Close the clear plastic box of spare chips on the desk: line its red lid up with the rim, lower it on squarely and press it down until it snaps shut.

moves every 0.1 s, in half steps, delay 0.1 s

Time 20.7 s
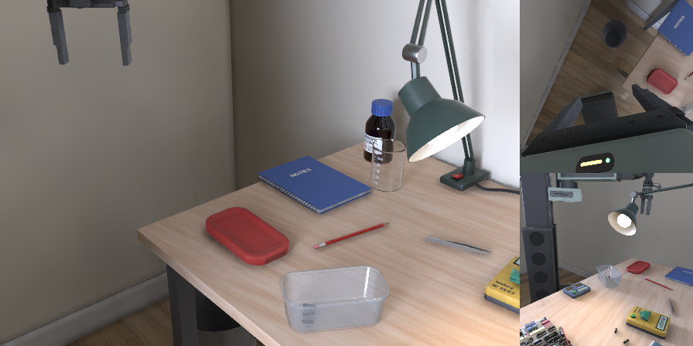C527 R422589536500600499600500491110e411522514

hold
R512500494500512500500
R530500485500530500500
R548500474500548503500
R560500469500560503500
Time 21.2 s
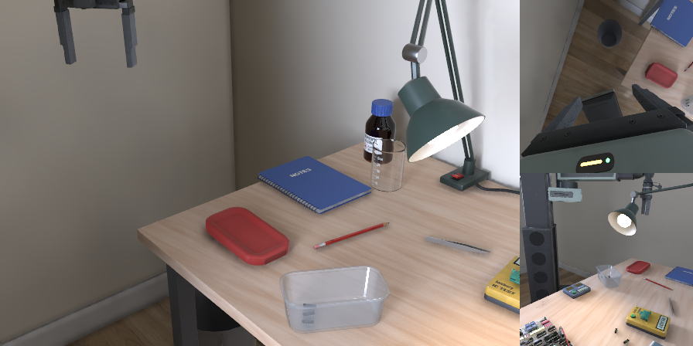C527 R426589534500600499597500476110e413522513

R568500465499566502500
R571500464499568502500
R571500464499568502500
R568500465499568502500
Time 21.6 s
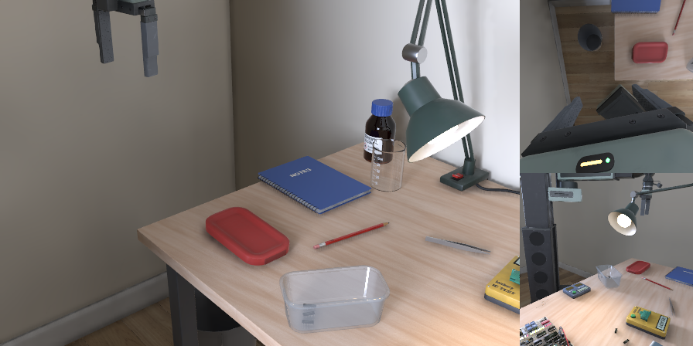C527 R441589527497600500574502433110e427522507

R568500465499568502500
R568500465499568502500
R570500466499568502500
R570500466499568502500
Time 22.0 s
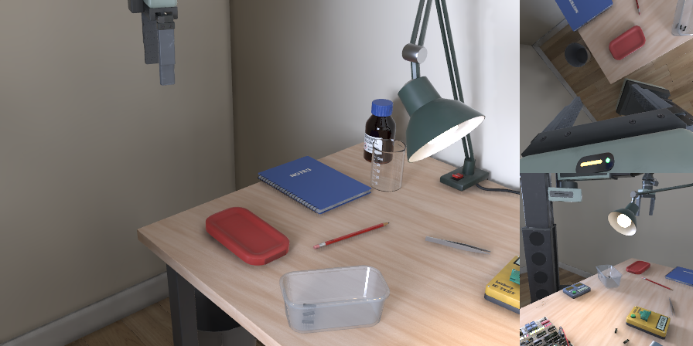C527 R456589520496600501531502405110e441522501

R568500465499566502500
R570500463499568502500
R568500465499568502500
R570500466499566502500
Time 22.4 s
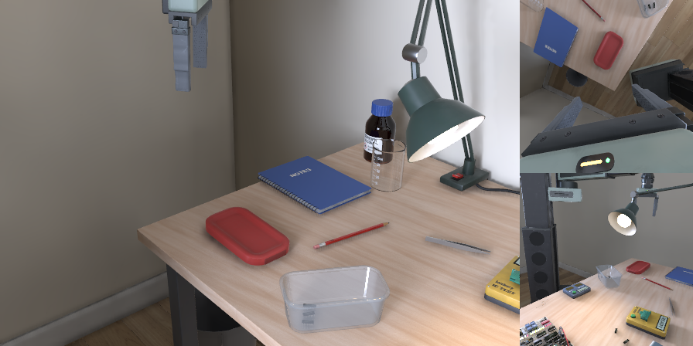C527 R473589511495600503474501403110e458522493

R570500466500568500500
R570500466500568500500
R559500470499558502500
R546500477499544502500
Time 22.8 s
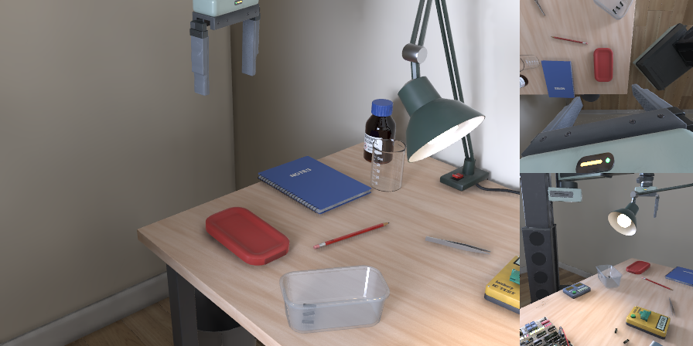C527 R486589505495600505435500424110e468522487

R528500487500528500500
R512500494
hold
hold
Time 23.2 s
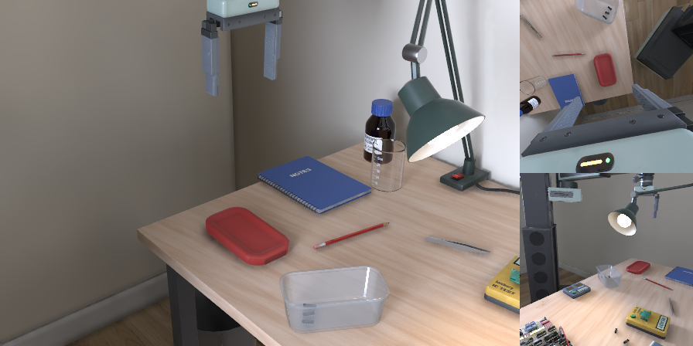C527 R491589503496600505423500436110e474522484

hold
R500506500
R500514500e499514502
R500522500e499522502
R500530500e499532502
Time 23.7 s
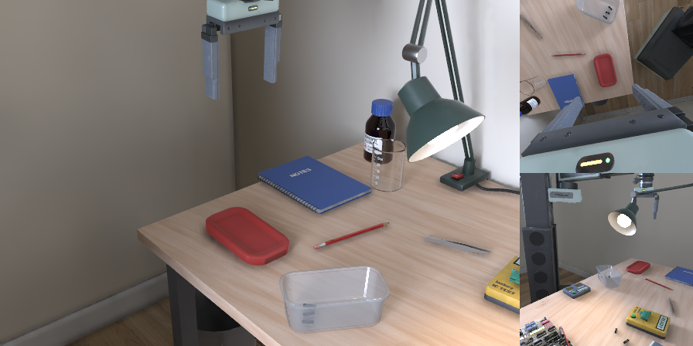C527 R491592503496600505423500436110e474525484

R500540500e499538502
R500548500e499544502
R500556500e498546503
R500558500e498544503
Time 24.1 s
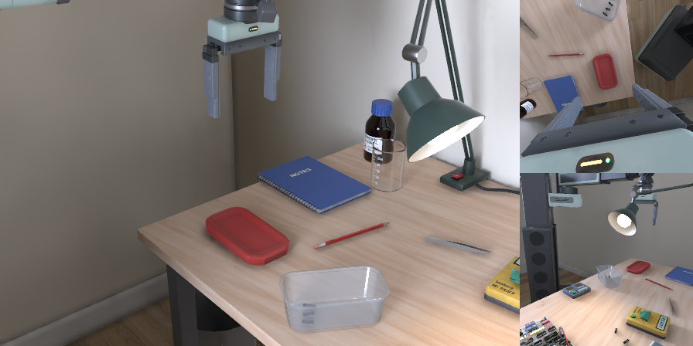C527 R491600503496600505423500436110e474532484

R500558500500500500500e499544502
R500556500e499544502
R499558502e499544502
R500558500e500544500
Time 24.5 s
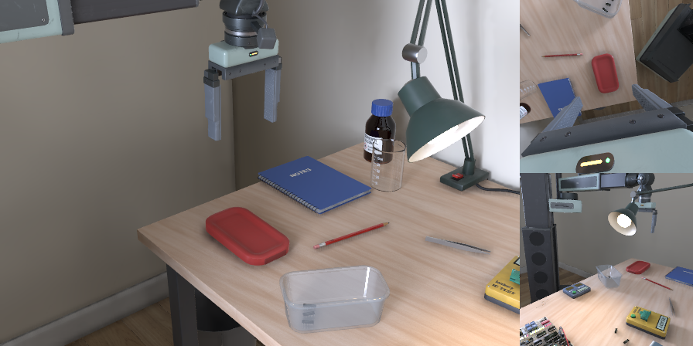C527 R491611503496600504423500436110e474544485

R500556500e500544500
R500556500e500544500
R500556500e500544500
R500556500e500544500
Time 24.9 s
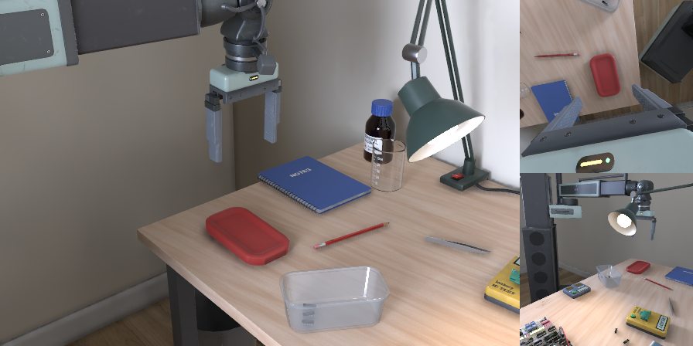C527 R491620503496600505423500436110e474552485

R500556500e500544500
R500558500e500544500
R500558500e500544500
R500556500e500544500
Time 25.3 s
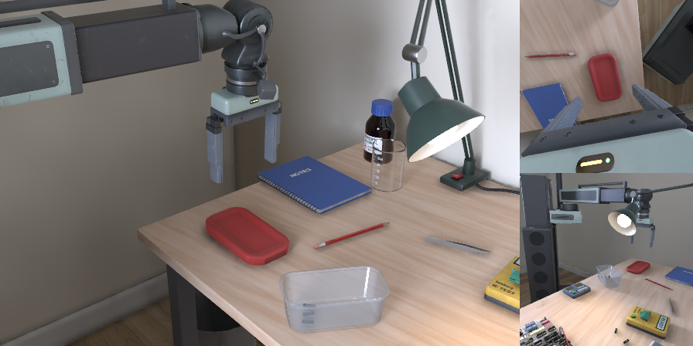C527 R491631503496600504423500436110e474564485

R500558500e500544500
R500556500e500544500
R500556500e500544500
R500558500e500544500
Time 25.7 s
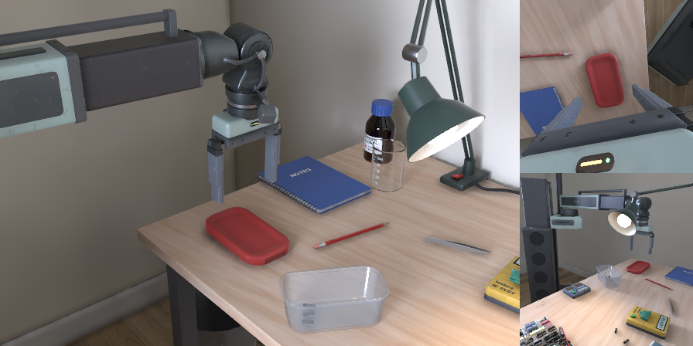C527 R491640503496600505423500436110e474572485

R500556500e500544500
R500556500e500544500
R500550500e500544500
R500542500e501544498
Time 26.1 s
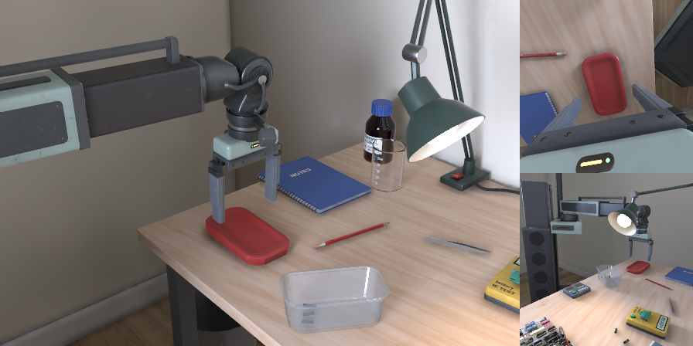C527 R491650503496600505423500436110e474582485

R500530500e501532498
R500516500e500518500
R500506500
hold
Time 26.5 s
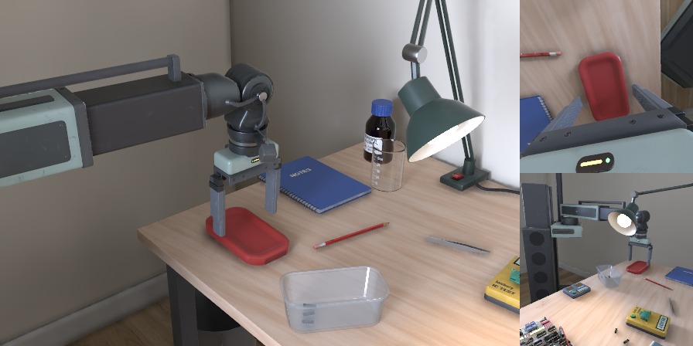C527 R491656503496600505423500436110e474589485

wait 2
R500510500e500510500
R500526500e500526500
R500538500e500538500
R500538500e500540500
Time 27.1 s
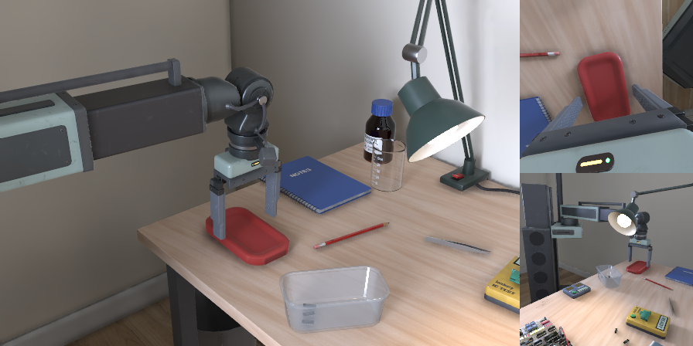C527 R491659503496600505423500436110e474593485

R500528500e500530500
R500514500e500514500
hold
hold
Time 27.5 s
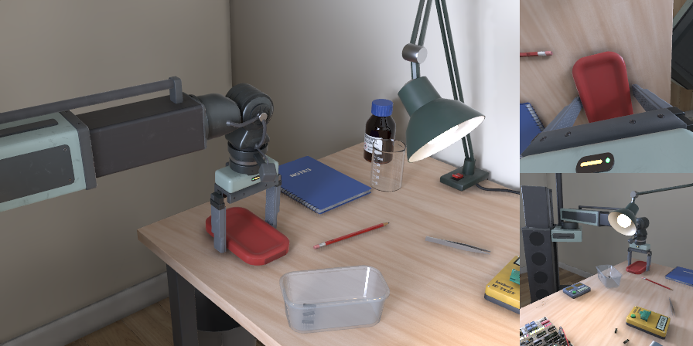C527 R491664503496600505423500436110e474597485

R500498500500500500473
hold
hold
hold
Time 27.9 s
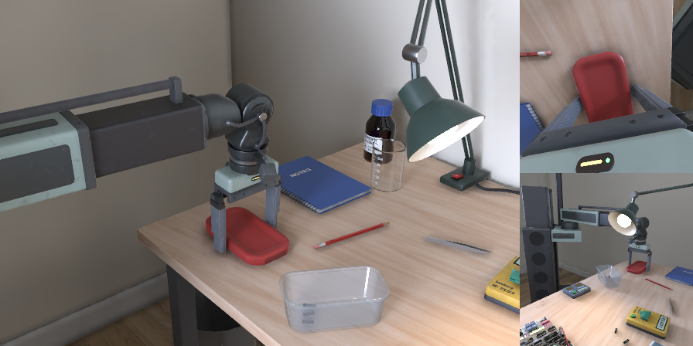C527 R491664503496600505423500436098e474597485

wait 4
R500498500
R500488500e498488499
R500472500e500472500
R500456500e500460500
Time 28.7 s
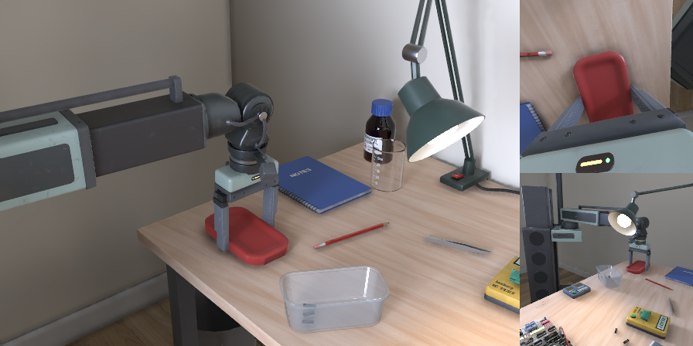C527 R491663503496600505423500436097e474596485

R500446500e501456498
R500442500e500454497
R500442500e500456497
R500446500e500456500
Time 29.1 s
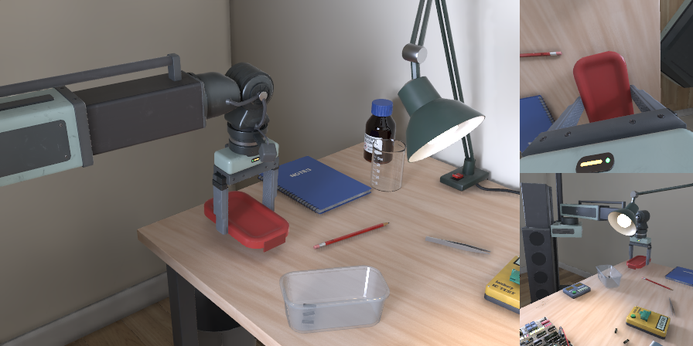C527 R491654503496600505423500436097e474587484

R500456500e499456502
R498474499e499474502
hold
R500502500
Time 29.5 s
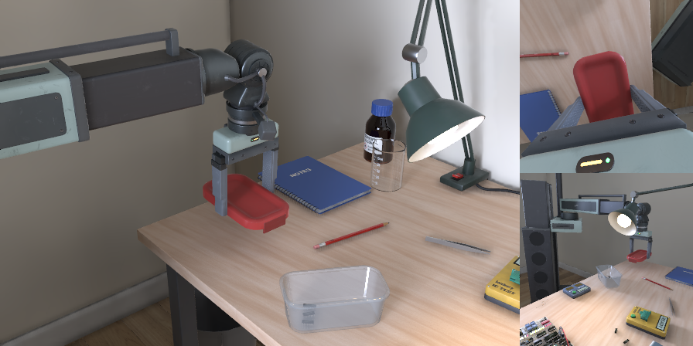C527 R491645503496600505423500436097e474578484

hold
hold
R514500478498488499500
R529500454497476498500
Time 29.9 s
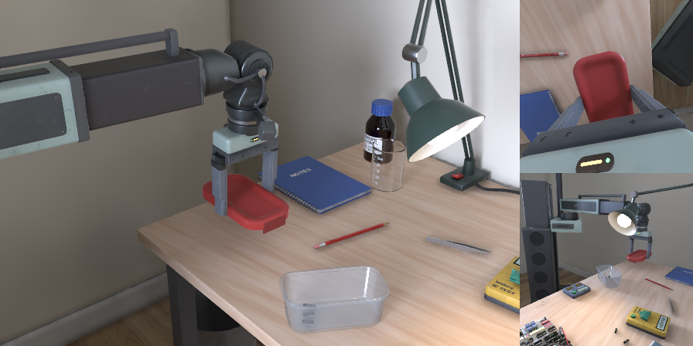C527 R491646503496600505423500436097e474579484

R540500432497466498500
R546500422494458498500
R550500417494456498500
R551500418494458498500
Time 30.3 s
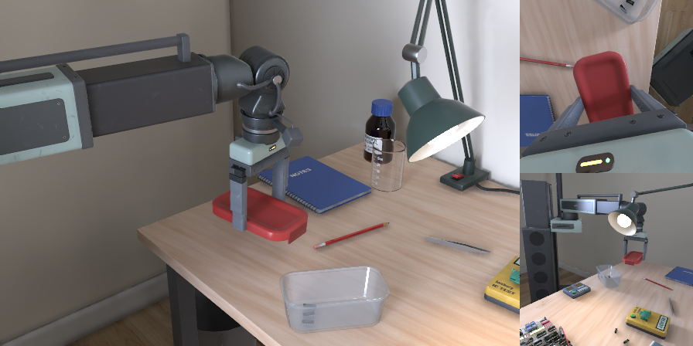C527 R501646487497600501445499417097e483579472

R551498418495456496500
R550498417494456495500
R549500419494456495500
R550500420492456497500
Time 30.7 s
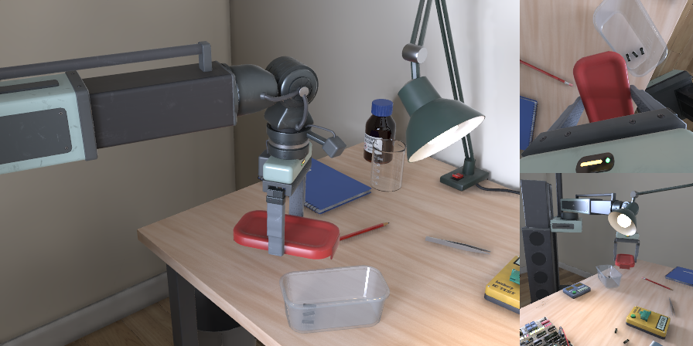C527 R511646472499600498471497404097e489578462

R551500418494456498500
R550498420495458496500
R541498435495466496500
R529498454497476498500
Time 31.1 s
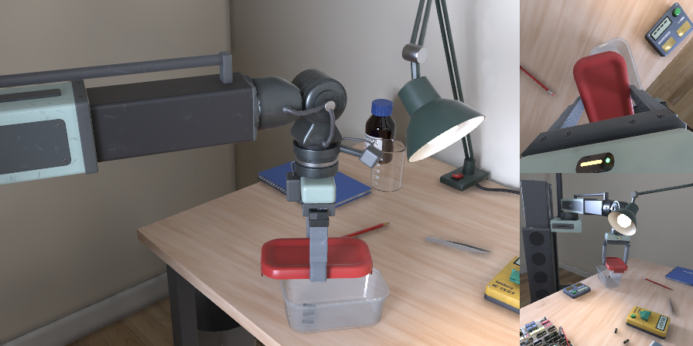C527 R523646453503600494506494400097e498579447

R516498477497486498500
hold
hold
hold
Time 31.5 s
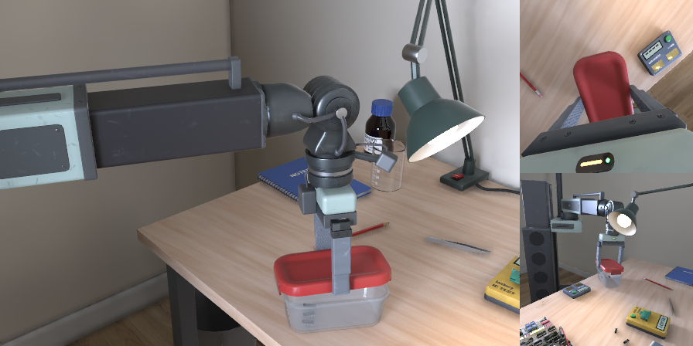C527 R526646448504600493515492401097e499579445

R500500500
R500508500e503508500
R500520500e501520498
R500524500e503524500
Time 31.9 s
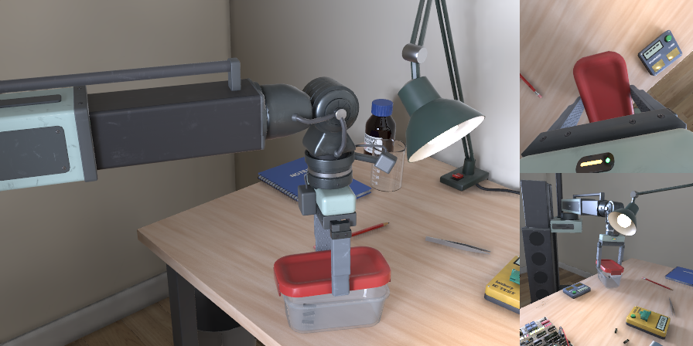C527 R526647448504600493515492401097e499581445

R500516500e503516500
hold
hold
R504498495
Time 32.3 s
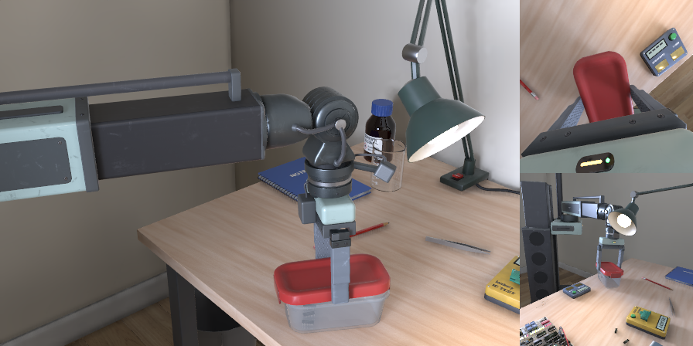C527 R526650448504600493515492401097e499583445

R508500493502500501500
R508500493506500499500
R505500497508500499500
R504500498508500499500
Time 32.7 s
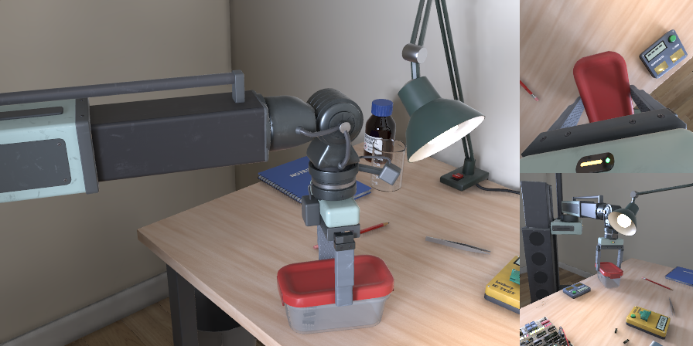C527 R527650447504600496515496401097e500583442

R503500500507500498500
R502500501
hold
hold
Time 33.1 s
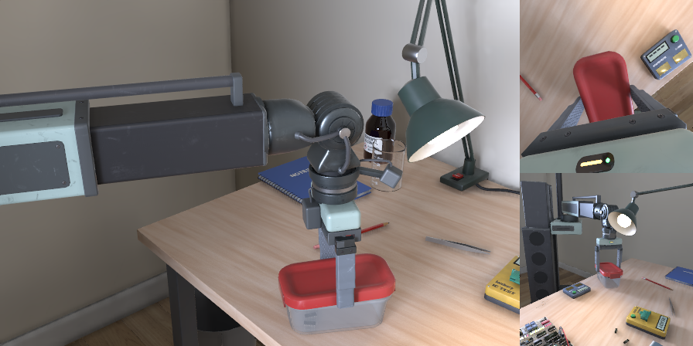C527 R528650447505600499515499401097e500583440

R500500500502500501500
hold
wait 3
R500502500
R500504500
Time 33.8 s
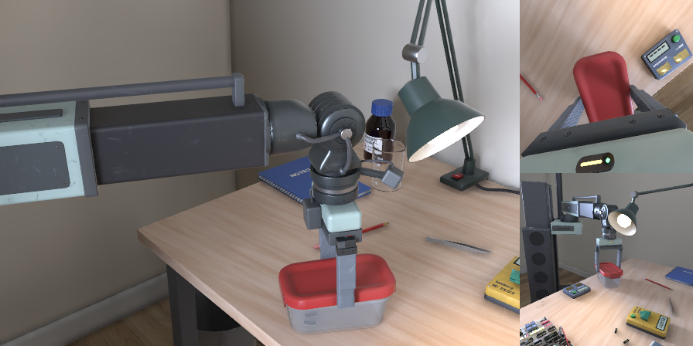C527 R528650447505600500515499401097e501583440

R500506500
R500508500
R500510500
R500508500
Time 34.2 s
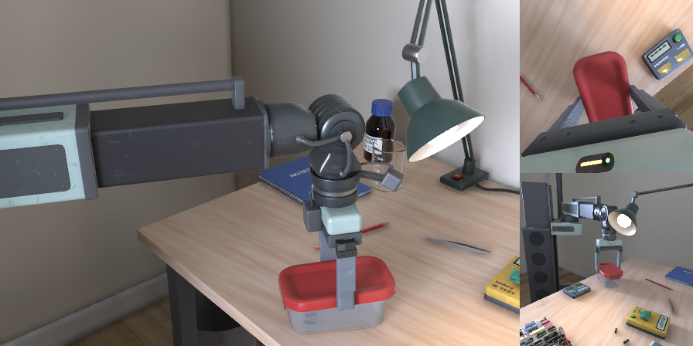C527 R528651447505600500515499401097e501584440

R500508500
R502508501
R500508500
R500506500
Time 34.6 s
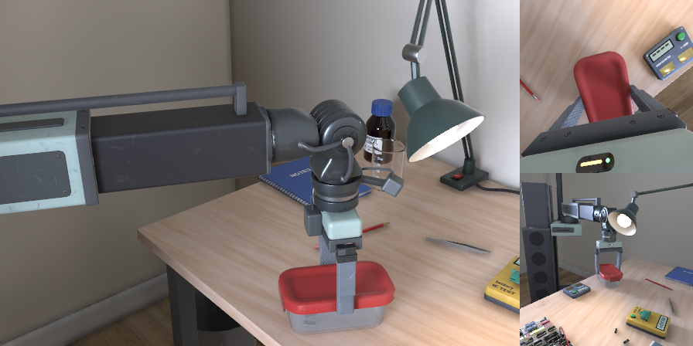C527 R528653447504600500515500401097e501586440

R500506500
hold
hold
hold
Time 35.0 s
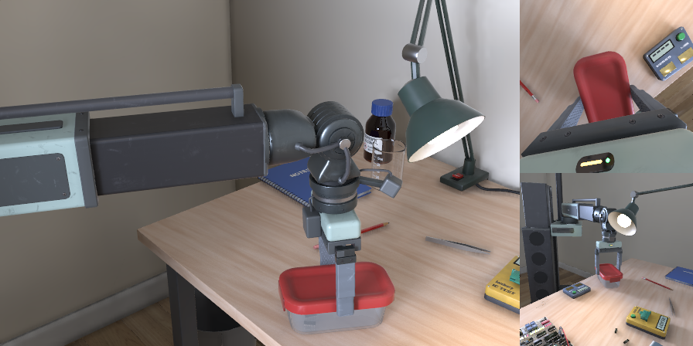C527 R528653447505600500515500401097e501587440

R502502501
hold
hold
hold
R502502501500500500513
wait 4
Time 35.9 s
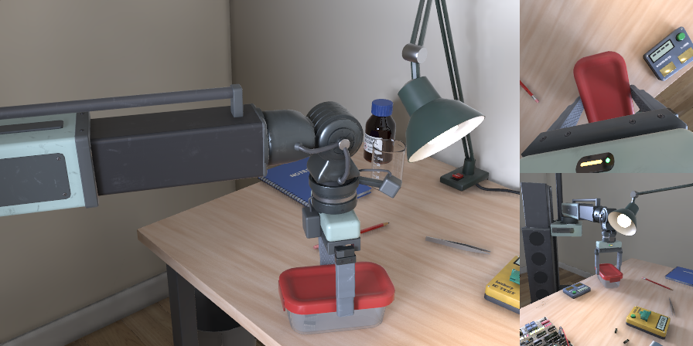C527 R528653447505600500515500401110e500586440

R500498500
hold
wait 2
R500498500
R500490500e502490501
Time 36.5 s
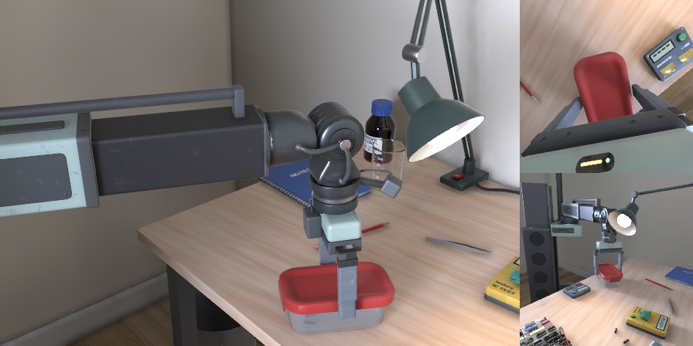C527 R528653447505600500515500401110e501586440

R500476500e502476501
R500460500e500464500
R500448500e500456500
R500442500e500454500
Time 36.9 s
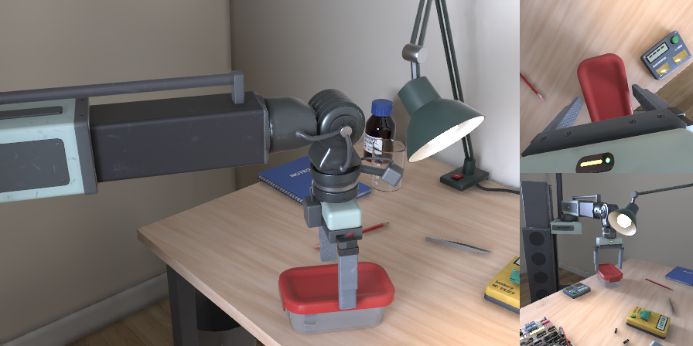C527 R528646447505600500515500401110e500579440

R500442500e500456500
R500442500e500456500
R500444500e502456501
R500444500e502456501
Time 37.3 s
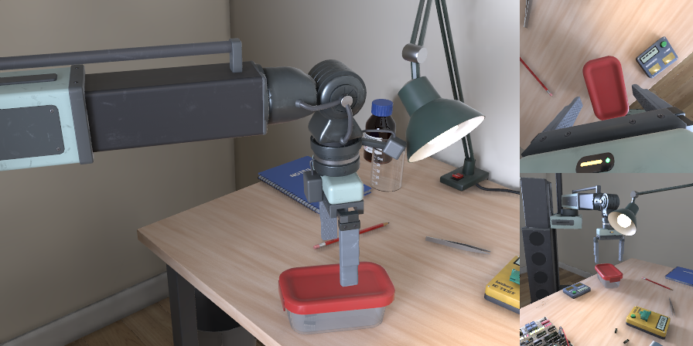C527 R528636447506600500515500401110e500569440

R500442500e500456500
R500448500e502456501
R500458500e504458501
R500474500e503474500
